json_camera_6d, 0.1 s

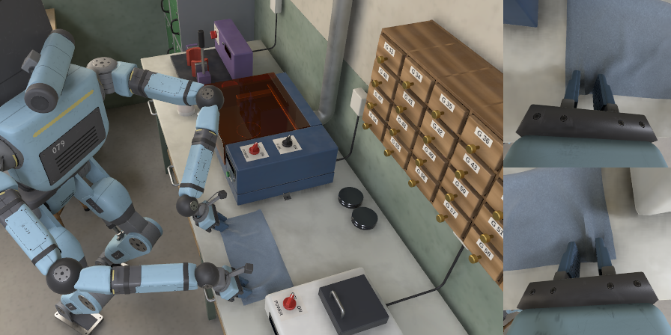R -24 391 1516, 63 40 67, 31 66 -69, 28. L -108 205 1709, 64 43 63, 23 68 -70, 24. Camera 2205, 1 -72 -69
{"right": {"position": [-0.024, 0.391, 1.516], "rotation": [0.712, -0.638, -0.294, 0.307, 0.659, -0.686], "gripper": 0.028}, "left": {"position": [-0.108, 0.205, 1.709], "rotation": [0.730, -0.597, -0.333, 0.234, 0.677, -0.698], "gripper": 0.024}}

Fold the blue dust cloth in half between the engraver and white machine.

{"right": {"position": [-0.023, 0.393, 1.511], "rotation": [0.713, -0.637, -0.294, 0.306, 0.659, -0.687], "gripper": 0.034}, "left": {"position": [-0.108, 0.201, 1.710], "rotation": [0.730, -0.596, -0.334, 0.234, 0.677, -0.698], "gripper": 0.030}}
